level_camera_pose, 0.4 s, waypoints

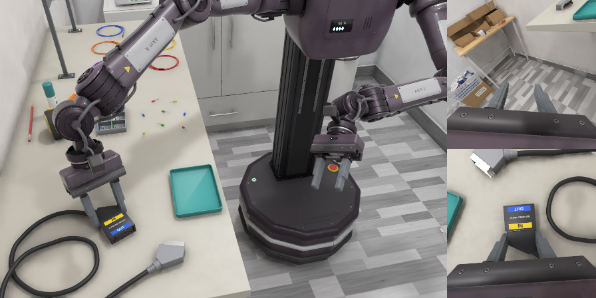R -236 628 528, 20 94 -28, -78 -2 -63, 49. L 238 645 629, -33 44 -83, -74 43 52, 48. Camera 1495, 0 65 76, 100 0 0
R441657382520594472422498437049 L560661407467544417426543552048

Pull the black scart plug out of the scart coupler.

R441657382520594472422498437039 L559661407
